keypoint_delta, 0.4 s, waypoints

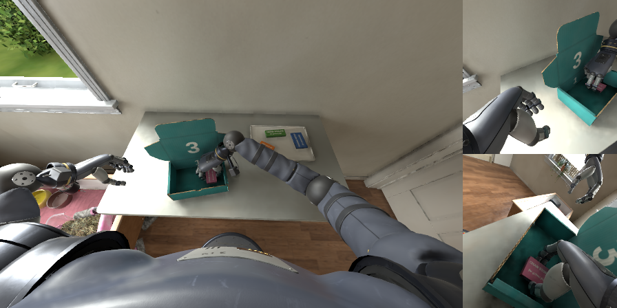R -90 608 292, 0 100 -1, -98 0 -19, 39, tips 16 18 124, 24 73 125, 6 73 125, -10 42 56, -22 42 51. L -367 489 233, 40 92 -5, -12 0 -99, 34, tips 15 -22 124, 21 -71 126, 4 -71 125, -12 -72 122, -27 -74 109. Base. Head 5 56. Camera 1483, 0 83 55, 100 0 0

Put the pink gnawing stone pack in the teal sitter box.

R500506500485500498514500503t500509499i499496500m500496499r500500500l501499501 L500500500501500504500500495t500500500i500500500r500500501l500500500 B500500500 E500500
